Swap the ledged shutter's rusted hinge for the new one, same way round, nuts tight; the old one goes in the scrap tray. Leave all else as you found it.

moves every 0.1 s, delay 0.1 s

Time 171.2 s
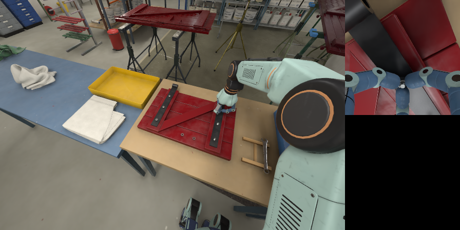C554 R565633353500600500512500401008t500488631i511506632m491506631e557537274

hold
R500500500
hold
hold
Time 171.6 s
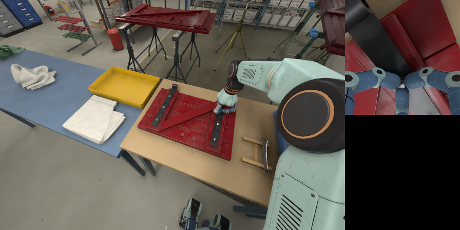C554 R565633353500600500511500401008t500488631i511506632m490505631e557537274

hold
R499500500500499500500t500505497i492494493m508496495
R498501500500495500500t500502499i496497498m503498498
R498501500500483500500t500499500i501500500m499500500
R499501500500468500500t500497500i502501500m497502500
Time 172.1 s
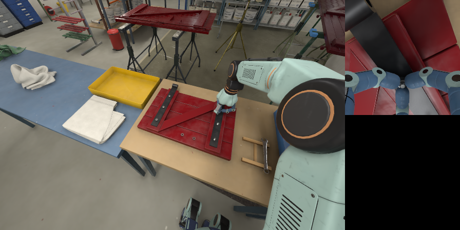C554 R565633353501600500518500402008t500487632i511506632m490505631e557537274

R499501500500455500500t500496500i503502500m496502500
R500500500500446500500m497502500
R500500501500441501500
R500500501500441501500
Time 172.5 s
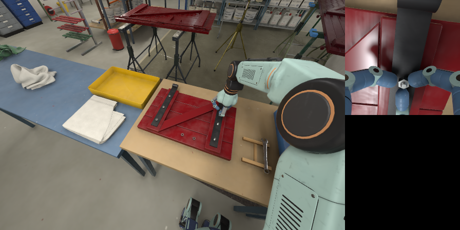C554 R565633353500600500585500448017t500483632i515509632m487507631e557537274

R500500500500442500500
R500500499500441500500m499501501
R500500500500442500500t500499501i501500500
R501500500500441501500m499501501
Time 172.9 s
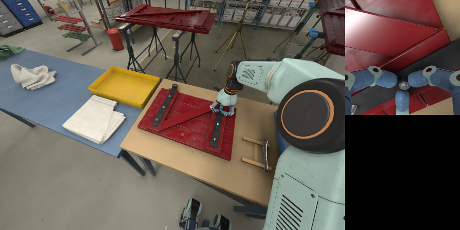C554 R565633353501600501594499533017t500483632i515508632m486508632e557537274

R501500500500441501500
R500500500500442500500m499500500
R500500500500441500500
R500500500500441500500m499500500
